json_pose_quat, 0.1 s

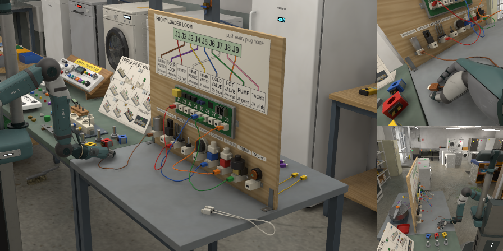R -50 557 12, -66 61 -44, 68 74 0, 18, tips 15 24 125, 15 69 125, 6 44 74. Base. Camera 2333 -55 995, -87 37 -33, 39 92 -1
{"arm": {"position": [-0.050, 0.557, 0.012], "rotation": [0.493, -0.309, -0.791, -0.191], "gripper": 0.018, "thumb": [0.015, 0.024, 0.125], "index": [0.015, 0.069, 0.125], "middle": [0.006, 0.044, 0.074]}, "base": [0.000, 0.000, 0.000]}

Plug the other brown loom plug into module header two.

{"arm": {"rotation": [0.493, -0.308, -0.791, -0.190], "gripper": 0.009, "thumb": [0.015, 0.030, 0.125], "index": [0.015, 0.064, 0.125]}}
